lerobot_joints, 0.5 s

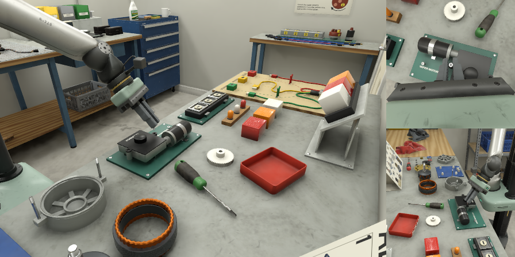R joints -59 7 7 117 -46 36 -104, 330 418 85, 56 24 -80, 39 -92 0, 10. Torso joints 365. Base. Camera 784 -44 415, -50 72 -48, 82 57 0
{"j1.pos": -58.9, "j2.pos": 6.7, "j3.pos": 7.3, "j4.pos": 117.2, "j5.pos": -46.1, "j6.pos": 36.3, "j7.pos": -103.6, "grip.pos": 9, "t1.pos": 365.1, "forward.pos": 0.0, "left.pos": 0.0, "turn_left.pos": 0.0}

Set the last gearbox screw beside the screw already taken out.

{"j1.pos": -60.6, "j2.pos": 9.2, "j3.pos": 8.6, "j4.pos": 113.6, "j5.pos": -46.4, "j6.pos": 39.1, "j7.pos": -101.8, "grip.pos": 0, "t1.pos": 365.0, "forward.pos": 0.0, "left.pos": 0.2, "turn_left.pos": 0.0}
